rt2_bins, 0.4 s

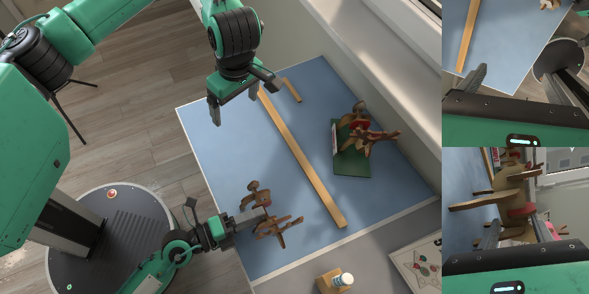R 611 103 74, 81 58 0, 0 1 100, 55. L 509 290 238, -1 -2 -100, -58 -81 2, 99. Base. Camera 612 -102 798, -17 45 -88, 96 26 -6

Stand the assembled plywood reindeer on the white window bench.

0 98 106 131 128 128 128 128 128 128 128 128 128 128 27 128 128 128
